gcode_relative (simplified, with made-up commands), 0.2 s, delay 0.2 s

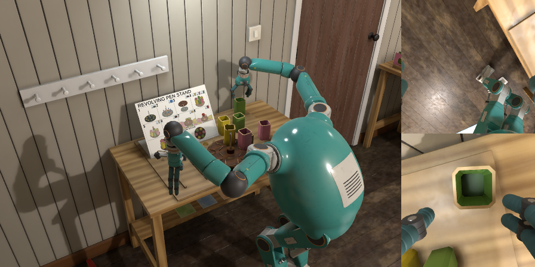R 646 -282 935, 20 -10 -97, -45 -89 -1, 71, tips 0 -45 145, 12 44 147, -12 44 147. L 262 548 1009, 0 0 -100, 61 -79 0, 126, tips 0 75 145, 12 -74 147, -12 -74 147. Base. Camera -673 1273 1998, 61 -57 -55, -69 -72 -3

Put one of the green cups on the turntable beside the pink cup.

T1 G91 G1 X3.2 Y-2.3 Z-11.9 A0.0 B0.0 C0.0 S71.8
